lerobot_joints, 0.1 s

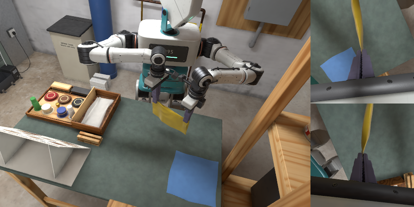R joints 107 24 -85 112 -72 94 35, 354 -48 187, 0 2 -100, 81 -59 -1, 3. L joints 99 28 -80 91 100 -102 -60, 465 101 187, -2 -4 -100, -81 59 -1, 2. Torso joints 343. Base. Camera 1050 -73 898, -69 2 -73, -4 100 7
{"right_j1.pos": 106.5, "right_j2.pos": 24.5, "right_j3.pos": -84.9, "right_j4.pos": 111.6, "right_j5.pos": -71.7, "right_j6.pos": 94.1, "right_j7.pos": 35.0, "right_grip.pos": 2, "left_j1.pos": 98.8, "left_j2.pos": 27.6, "left_j3.pos": -80.4, "left_j4.pos": 91.3, "left_j5.pos": 100.1, "left_j6.pos": -101.7, "left_j7.pos": -60.5, "left_grip.pos": 2, "t1.pos": 342.9, "forward.pos": 0.0, "left.pos": 0.0, "turn_left.pos": 0.0}

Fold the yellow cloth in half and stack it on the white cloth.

{"right_j1.pos": 106.5, "right_j2.pos": 24.6, "right_j3.pos": -84.9, "right_j4.pos": 111.7, "right_j5.pos": -71.7, "right_j6.pos": 94.1, "right_j7.pos": 35.0, "right_grip.pos": 3, "left_j1.pos": 98.8, "left_j2.pos": 27.4, "left_j3.pos": -80.5, "left_j4.pos": 91.3, "left_j5.pos": 100.1, "left_j6.pos": -101.8, "left_j7.pos": -60.4, "left_grip.pos": 3, "t1.pos": 342.9, "forward.pos": 0.0, "left.pos": 0.0, "turn_left.pos": -1.4}
